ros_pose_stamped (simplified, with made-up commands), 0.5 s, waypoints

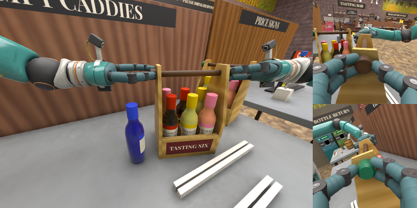R 449 -277 248, 9 100 0, 94 -9 -32, 19, tips 0 -18 145, 12 16 146, -12 20 146. L 470 -57 245, -9 -100 -2, -100 9 0, 17, tips 0 17 144, 12 -17 145, -12 -17 146. Base. Head -11 26. Camera 199 -18 292, 88 -18 -43, -20 -98 0
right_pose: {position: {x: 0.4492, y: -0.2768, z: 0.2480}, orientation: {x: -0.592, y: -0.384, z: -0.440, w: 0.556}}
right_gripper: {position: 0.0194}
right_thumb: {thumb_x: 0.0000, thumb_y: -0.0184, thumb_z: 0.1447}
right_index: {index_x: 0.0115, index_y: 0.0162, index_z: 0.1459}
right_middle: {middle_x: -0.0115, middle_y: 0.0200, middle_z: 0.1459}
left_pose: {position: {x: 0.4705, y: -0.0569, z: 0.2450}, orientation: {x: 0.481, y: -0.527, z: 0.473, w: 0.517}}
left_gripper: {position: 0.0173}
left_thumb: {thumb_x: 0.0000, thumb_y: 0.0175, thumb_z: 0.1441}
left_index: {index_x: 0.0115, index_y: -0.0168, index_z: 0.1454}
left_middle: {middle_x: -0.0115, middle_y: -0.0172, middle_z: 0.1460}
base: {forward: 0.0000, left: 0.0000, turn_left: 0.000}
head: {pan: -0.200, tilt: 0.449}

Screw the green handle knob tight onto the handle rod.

right_pose: {position: {x: 0.4508, y: -0.2771, z: 0.2489}, orientation: {x: -0.707, y: -0.017, z: -0.083, w: 0.702}}
right_gripper: {position: 0.0045}
right_thumb: {thumb_x: 0.0000, thumb_y: 0.0047, thumb_z: 0.1338}
right_index: {index_x: 0.0115, index_y: -0.0009, index_z: 0.1390}
right_middle: {middle_x: -0.0115, middle_y: -0.0007, middle_z: 0.1379}
left_pose: {position: {x: 0.4703, y: -0.0571, z: 0.2450}, orientation: {x: 0.480, y: -0.528, z: 0.473, w: 0.517}}
left_gripper: {position: 0.0029}
left_thumb: {thumb_x: 0.0000, thumb_y: -0.0096, thumb_z: 0.1301}
left_index: {index_x: 0.0115, index_y: 0.0040, index_z: 0.1365}
left_middle: {middle_x: -0.0115, middle_y: 0.0066, middle_z: 0.1360}
base: {forward: -0.0001, left: 0.0001, turn_left: 0.000}
